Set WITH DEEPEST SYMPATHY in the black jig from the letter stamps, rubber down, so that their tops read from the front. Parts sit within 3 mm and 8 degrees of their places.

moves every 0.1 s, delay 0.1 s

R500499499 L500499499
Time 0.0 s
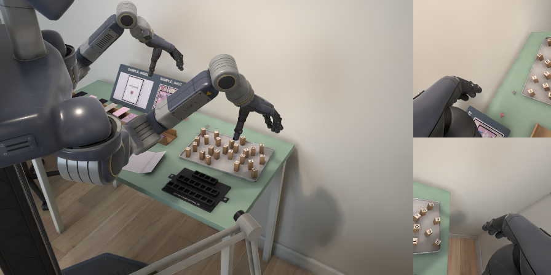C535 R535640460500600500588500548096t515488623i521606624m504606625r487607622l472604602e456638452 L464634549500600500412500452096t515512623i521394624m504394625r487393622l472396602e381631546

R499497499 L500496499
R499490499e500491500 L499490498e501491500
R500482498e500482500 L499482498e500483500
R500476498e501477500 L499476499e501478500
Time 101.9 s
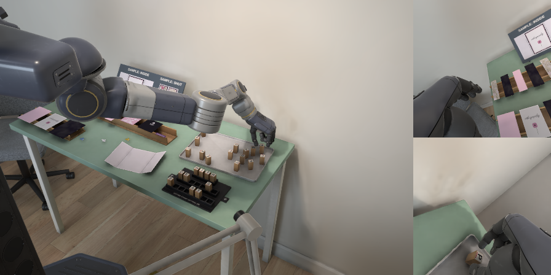C535 R551690514500600499599500489015t515526624i515568626m506544574r490540566l479539559e500616445 L330620553500600500471500404096t515512623i521394624m504394625r487393622l472396602e273618493

hold
hold
R499499499
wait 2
Rt500505500i500494500
hold
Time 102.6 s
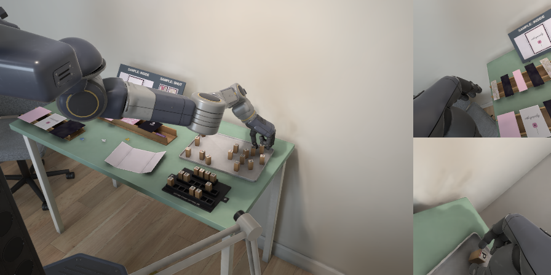C535 R551692514500600499599500488015t515526624i515568626m506544574r490540566l479539560e500617446 L330620553500600500471500404096t515512623i521394624m504394625r487393622l472396602e273618493

Rt500505500i500494500
Rt500504500i501493500
Rt500504500i501494500
Rt500504500
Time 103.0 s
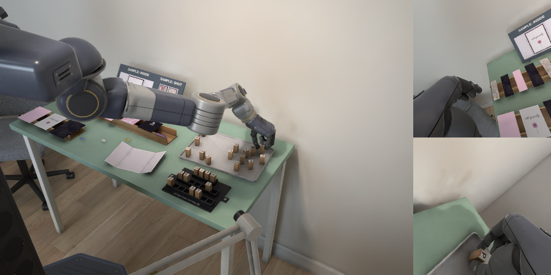C535 R551692514500600499599500488006t515532624i515561626m506544574r490540566l479539560e500617445 L330620553500600500471500404096t515512623i521394624m504394625r487393622l472396602e273618493

Rt500504499i500495498
Rt501508497i501491496m500500498r500500498l500500498
Rt501511496i502487495m500500497r500500497
Rt501512496i502489496l501500497
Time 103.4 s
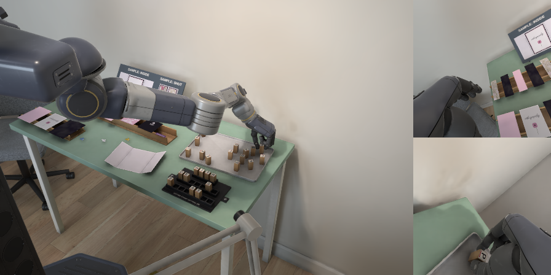C535 R551692514500600499599500488004t515532625i516559626m506544574r490540565l479539559e500617445 L330620553500600500471500404096t515512623i521394624m504394625r487393622l472396602e273618493

R500495499m500500497r500500497
R500488499i502489497m500500497r500500497l501501498
R498479498501497500500m500500497l500500498
R494472495501493500500m500500497r500500497l500500498e509485481
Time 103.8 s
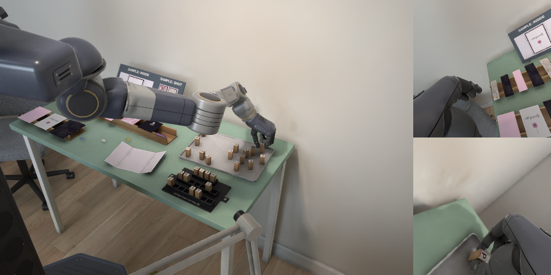C535 R551690514500600499599500488004t515533624i516559625m506544570r490540562l479540556e500616445 L330620553500600500471500404096t515512623i521394624m504394625r487393622l472396602e273618493

R489473489500485500500e511483469
R481481485500476500500m500500497r500501497l500501498
R476490481500469501500
R474495479500466501500t502511497m500500497r500501498l500501498
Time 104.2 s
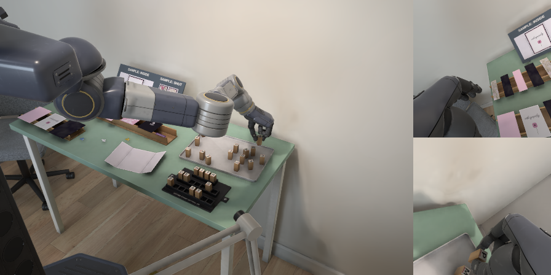C535 R546680510501600500599499511003t515533624i516559626m506544567r490540559l479540554e505610431 L330620553500600500471500404096t515512623i521394624m504394625r487393622l472396602e273618493

R473499478500465500500e497493451
R473500479500465500500e495489456
R474499479500465501500m500501498r500501499l500501499e493487460
R474499478500465501500e493482466
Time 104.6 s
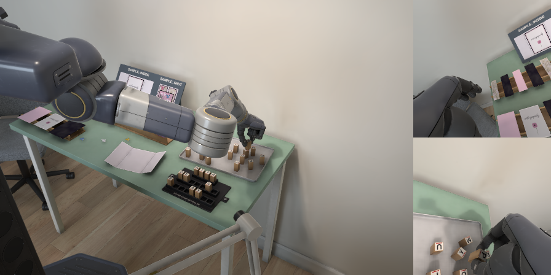C535 R535679501501600500581499559004t515533624i516559626m506544564r490541557l478541552e504608409 L330620553500600500471500404096t515512623i521394624m504394625r487393622l472396602e273618494

R474500479500467501500e494478473
R476500481500469501500i501488496r499501499e496476482
R478499482500470500500e495482484
R479499482500471500500e492496482
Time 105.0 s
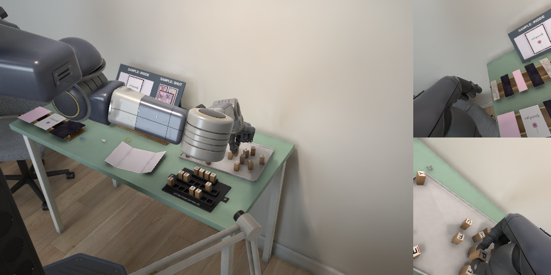C535 R524679492500600499543500590004t515533624i516559626m506545562r490542556l478542551e502599396 L330620553500600500471500404096t515512623i521394624m504394625r487393622l472396602e273618494

R479500482500471501500e490510482
R477500481500469501500e488519482
R476499480500466500500e488522485
R474500479500464500500e490519489
